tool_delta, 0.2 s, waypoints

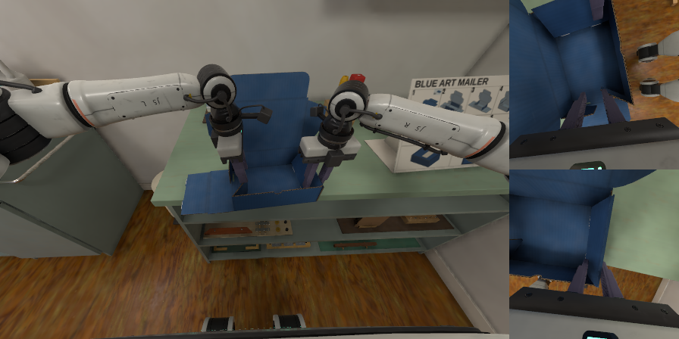R 175 406 317, -1 100 0, 99 1 12, 28. L -34 378 341, 14 99 8, 3 8 -100, 38. Base. Head -2 47. Camera 453, 0 73 68, 100 0 0

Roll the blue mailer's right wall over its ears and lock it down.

R501502503500500500490 L498501508500499500501 B500500500 E500500
